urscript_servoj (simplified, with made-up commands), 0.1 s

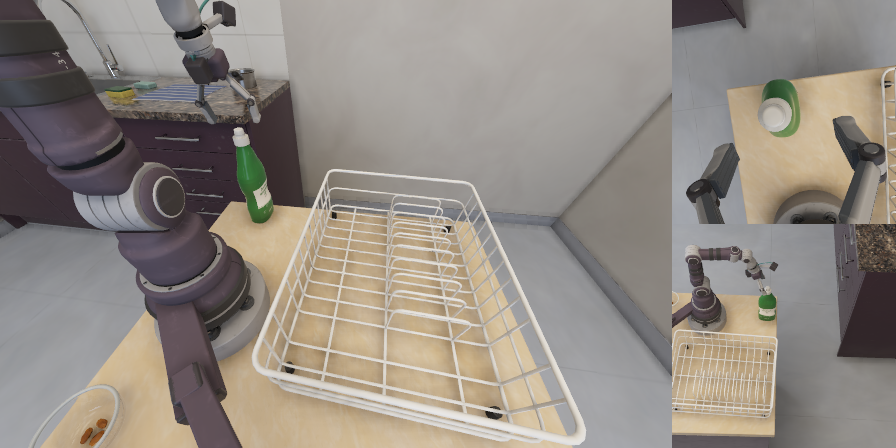R joints -53 -9 -2 110 3 60 -5, 163 185 253, 23 24 -94, 78 -62 3, 70. Camera 50 -274 392, 44 58 -68, 80 -61 0
servoj([-0.9238, -0.1592, -0.0421, 1.9166, 0.0601, 1.0409, -0.0833])
rq_move(60)

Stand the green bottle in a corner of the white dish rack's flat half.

servoj([-0.9393, -0.1570, -0.0545, 1.9322, 0.0215, 1.0181, -0.0126])
rq_move(65)
